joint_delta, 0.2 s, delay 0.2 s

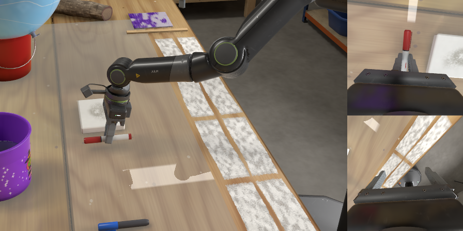R joints 55 -18 64 -6 -116 23, 600 19 267, 0 0 -100, 0 -100 0, 110. L joints 23 38 48 31 -68 27, 526 583 35, 15 15 -98, 71 -70 0, 16. Torso joints 856. Camera -298 1582 906, 44 -73 -53, -84 -53 3

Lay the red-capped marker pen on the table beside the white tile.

R501501498501501500500 L508493471497521490484
